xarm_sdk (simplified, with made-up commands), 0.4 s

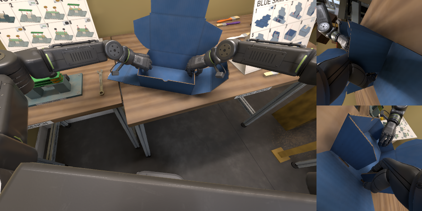R 596 -110 20, 25 -4 -97, 16 99 0, 4, tips 12 27 104, 17 42 105, 3 44 104, -10 44 101, -23 52 91. L 611 115 26, 59 -8 -81, 14 99 0, 0, tips 13 -29 103, 18 -38 104, 6 -39 103, -10 -40 102, -23 -40 92. Base. Head 6 57. Camera 122 6 466, 54 5 -84, 10 -99 0
right.set_servo_cartesian([596.4, -110.0, 19.8, -179.9, 14.9, 170.8])
right.set_gripper_position(42)
right.move_thumb(11.8, 26.6, 104.1)
right.move_index(16.6, 42.3, 104.5)
right.move_middle(3.4, 43.9, 104.1)
right.move_ring(-10.4, 44.2, 100.9)
right.move_little(-23.2, 52.3, 91.3)
left.set_servo_cartesian([610.6, 115.2, 25.9, 179.8, 36.4, 171.7])
left.set_gripper_position(0)
left.move_thumb(13.1, -28.5, 102.6)
left.move_index(17.6, -38.0, 103.9)
left.move_middle(6.1, -39.1, 102.5)
left.move_ring(-10.5, -39.6, 101.6)
left.move_little(-23.3, -39.6, 91.5)
base.move(0.0, 0.0, 0.0)
head.move(5.8, 57.3)

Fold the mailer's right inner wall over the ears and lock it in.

right.set_servo_cartesian([596.5, -107.6, 26.0, -179.9, 14.9, 170.8])
right.set_gripper_position(280)
right.move_thumb(12.8, 18.9, 104.1)
right.move_index(16.6, 57.7, 105.3)
right.move_middle(3.4, 57.9, 105.0)
right.move_ring(-10.4, 56.3, 102.1)
right.move_little(-23.2, 60.3, 91.3)
left.set_servo_cartesian([609.9, 116.4, 17.9, 180.1, 38.1, 172.0])
left.move_thumb(17.0, -56.8, 87.8)
left.move_index(14.5, -21.1, 94.0)
left.move_middle(4.6, -34.0, 99.7)
left.move_ring(-9.4, -36.1, 100.0)
left.move_little(-22.6, -39.0, 91.1)
